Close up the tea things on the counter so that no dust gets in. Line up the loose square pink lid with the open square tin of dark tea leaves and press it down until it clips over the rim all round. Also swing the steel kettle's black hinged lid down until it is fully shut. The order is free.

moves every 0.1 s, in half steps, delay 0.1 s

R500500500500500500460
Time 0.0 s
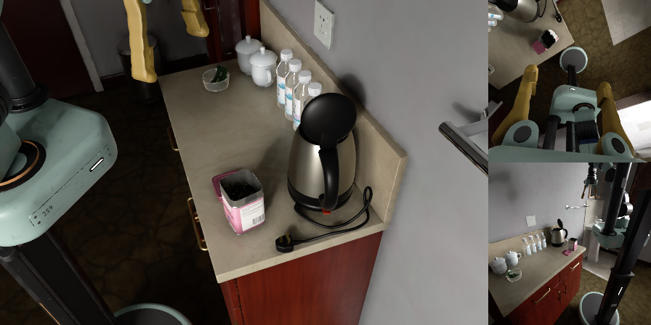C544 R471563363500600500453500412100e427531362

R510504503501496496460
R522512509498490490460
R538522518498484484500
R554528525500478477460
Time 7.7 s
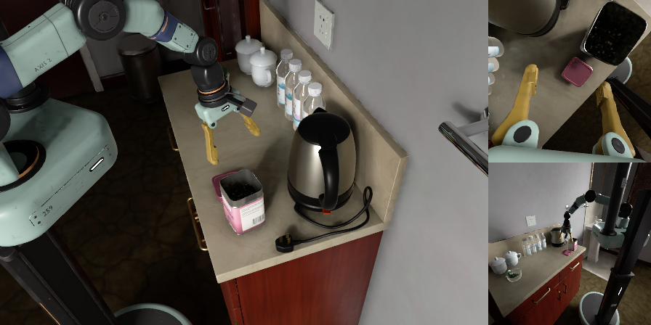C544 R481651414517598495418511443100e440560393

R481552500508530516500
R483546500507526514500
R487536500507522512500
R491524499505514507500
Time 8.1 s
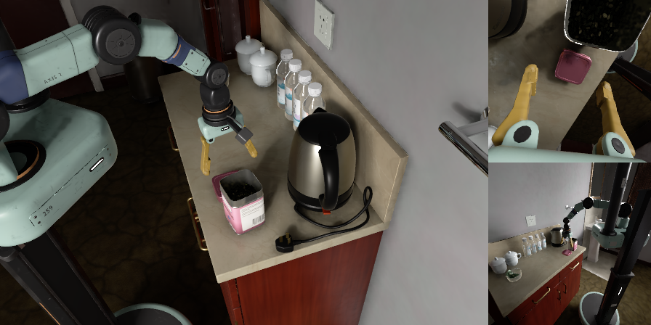C544 R477661414505600497408504461100e443570393

R494514500503508503500
hold
R500502500
hold
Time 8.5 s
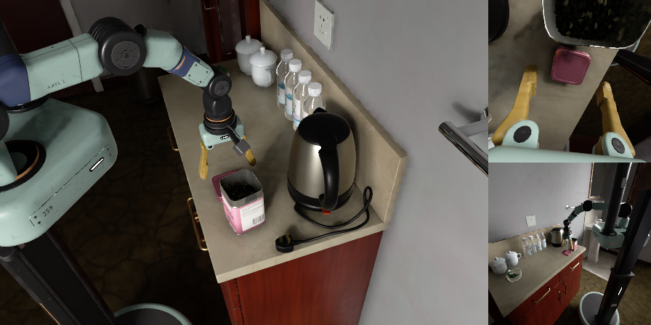C544 R476666414500600500404500471100e444574392

R499500498
hold
hold
R500502500
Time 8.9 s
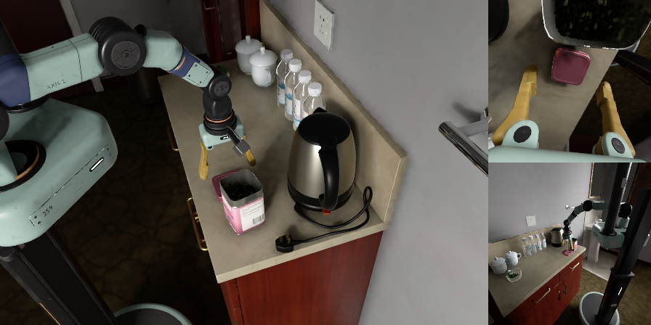C544 R476666414500600500404500470100e444574392

R500512500e502514499
R500524500e501524497
R500526500e502528499
R500518500
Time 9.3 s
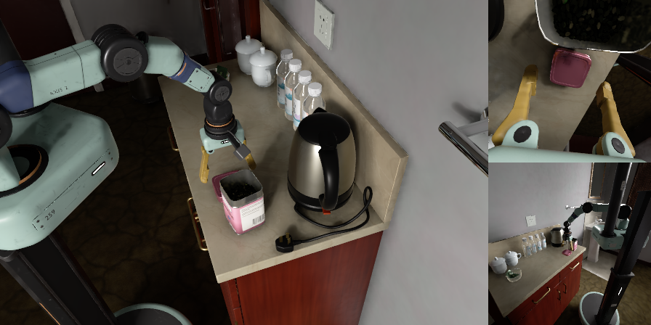C544 R476669414500600500404500470100e444577392

hold
hold
hold
hold
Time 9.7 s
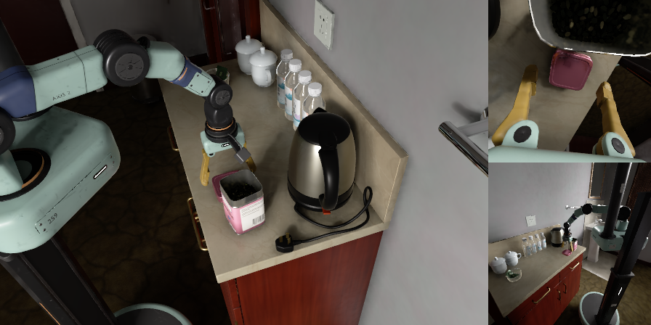C544 R476671414500600500404500470100e444579392

R498516501501500502500
R499534503
R498538501
R498532501500502500500
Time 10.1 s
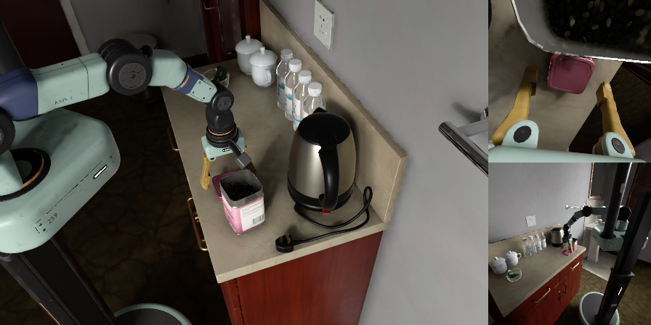C544 R476676414499600500404499470100e444583392

R500528500
R500524500
R500514500
hold
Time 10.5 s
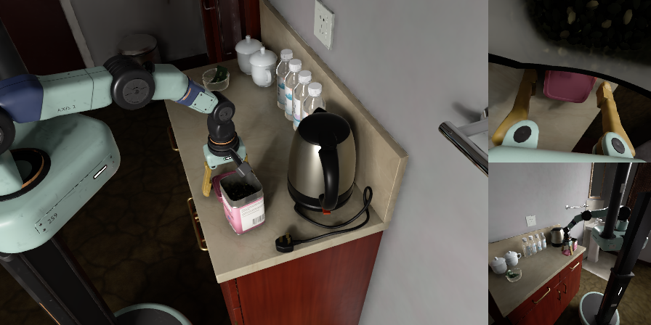C544 R475681415499600500404499471100e443590392

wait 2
R500500500500500500460
R500500500500500500460
R499500498500500500460
hold
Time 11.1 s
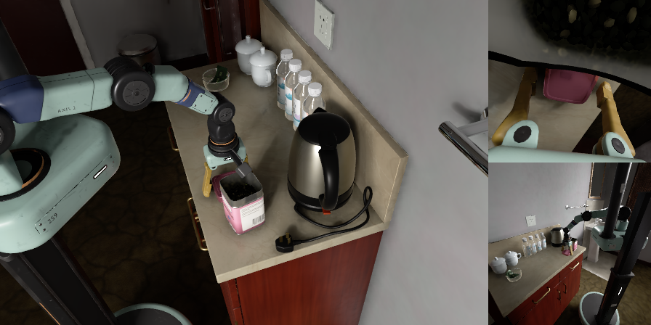C544 R475681415500600500404500471100e443590392

R500498500500500500460
R500500500500500500490
R500486500500500500490
R500464500500500500490
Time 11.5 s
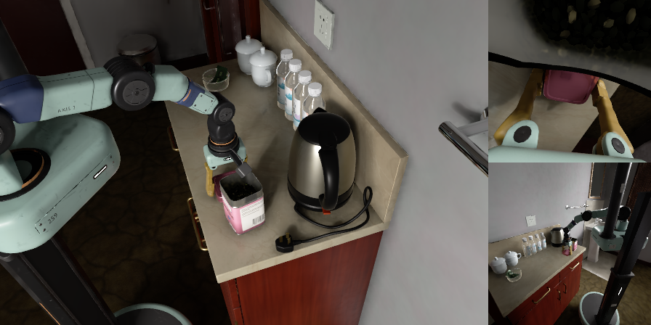C544 R475681414499600500404499471080e443590392

R500436500499498498500
R499412498499496498500
R501396496499496498500
R503390490497496499500
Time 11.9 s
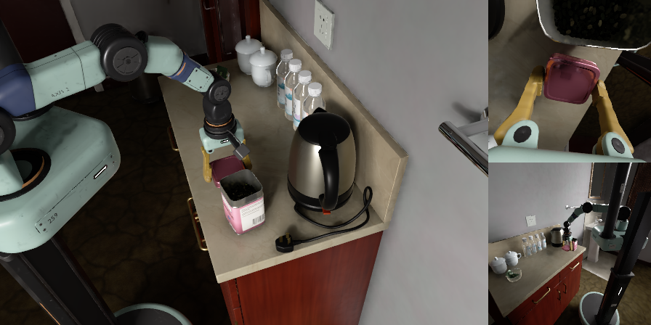C544 R476669415501600500405501470080e443576392

R509406467496492495500
R522434432495486491500
R530464413494482489500
R530488413493482488500
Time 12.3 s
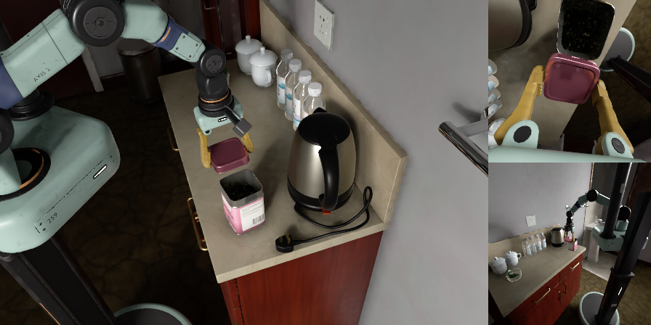C544 R478649408505600499407505464080e441558387

R524504430495488491500
R517514452
R509514471
R504508488497500499500
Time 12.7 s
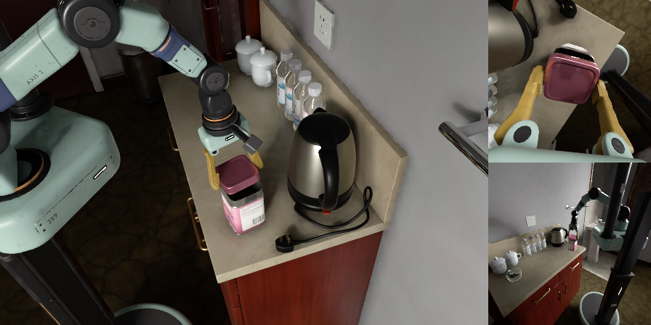C544 R483649392511599497411509456080e443555380

hold
hold
hold
R500502500
R501506502
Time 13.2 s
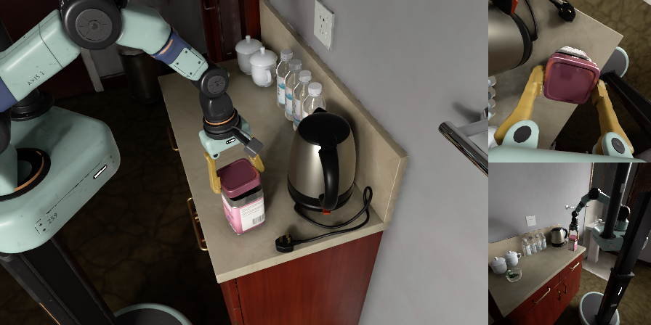C544 R483650391512599496411509456080e443556380

R501510502499498498500
R500510500
R501508497
R505506496
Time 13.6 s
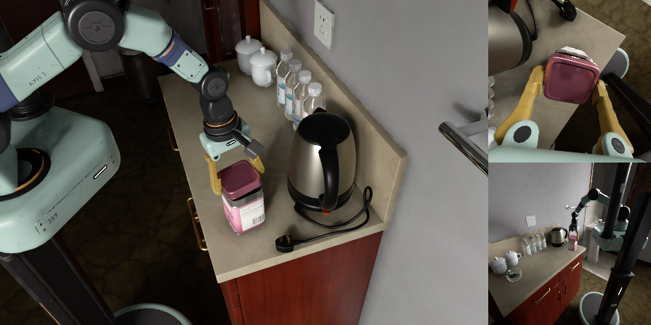C544 R484651391512599496411509455080e444557380

R508504497
R508502497
R506502498501500502500
R502506499502500506500
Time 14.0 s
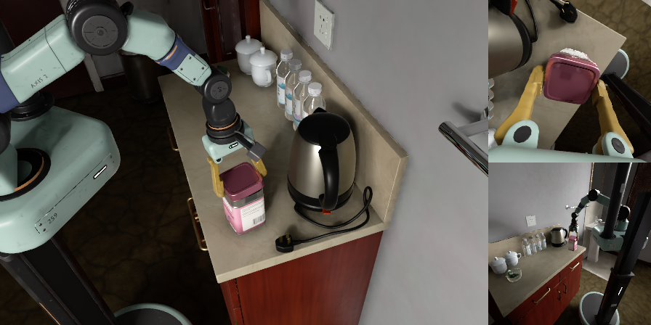C544 R485653391512599496411509455080e444558380

R500510500503500508500
R500512500503500509500
R500512500504500511500
R500510500504500511500
